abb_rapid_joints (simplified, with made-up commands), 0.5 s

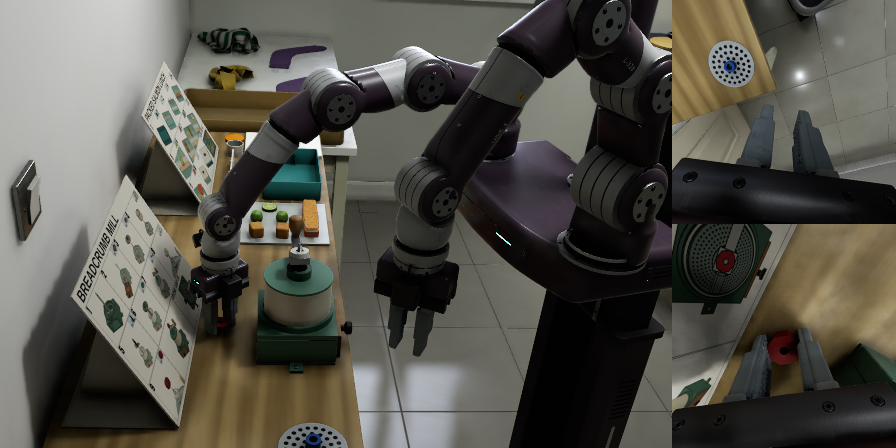R joints -3 75 12 56 0 37 -111, 569 -159 16, 1 0 -100, -91 -41 -1, 30. L joints 10 7 34 102 0 37 36, 396 249 251, -1 0 -100, -71 70 1, 23. Torso joints 835. Base. Camera 788 969 869, -31 -82 -48, -94 32 7
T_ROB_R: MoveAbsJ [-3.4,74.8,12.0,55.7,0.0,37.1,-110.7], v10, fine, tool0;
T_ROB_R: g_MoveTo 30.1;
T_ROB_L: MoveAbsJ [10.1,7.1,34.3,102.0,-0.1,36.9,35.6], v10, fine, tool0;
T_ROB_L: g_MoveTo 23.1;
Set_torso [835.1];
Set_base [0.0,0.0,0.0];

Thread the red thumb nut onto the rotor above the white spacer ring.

T_ROB_R: MoveAbsJ [-3.4,67.0,12.9,61.2,0.0,38.5,-119.4], v80, fine, tool0;
T_ROB_R: g_MoveTo 0.3;
T_ROB_L: MoveAbsJ [10.1,7.0,34.3,102.1,-0.1,36.8,35.6], v10, fine, tool0;
Set_base [0.0,0.1,0.0];
